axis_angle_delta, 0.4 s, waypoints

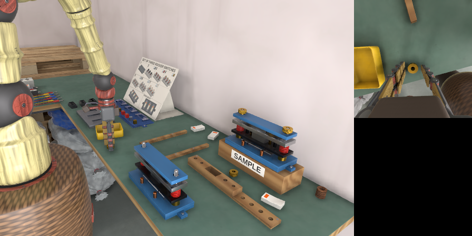R 281 353 27, 0 1 -100, 3 -100 -1, 49. Base. Camera 248 -696 570, 28 88 -38, 96 -29 2

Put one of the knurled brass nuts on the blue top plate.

position: 0.0 0.0 0.0; rotation: -0.33 0.06 -0.94 0.5; gripper: 2.0
base: 0.0 0.0 0.0
